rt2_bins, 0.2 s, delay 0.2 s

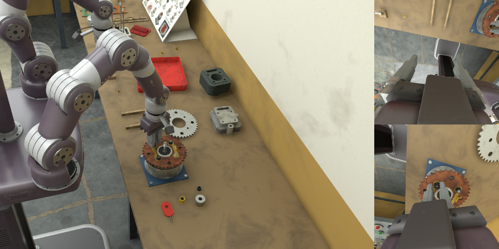R 398 -12 118, -1 0 -100, 90 44 -1, 18. L 279 220 307, 1 0 -100, 0 -100 0, 94. Base. Camera 87 -997 1199, 29 66 -69, 94 -32 9

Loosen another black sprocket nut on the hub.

0 128 128 127 126 129 41 206 128 128 128 128 128 128 0 128 128 128
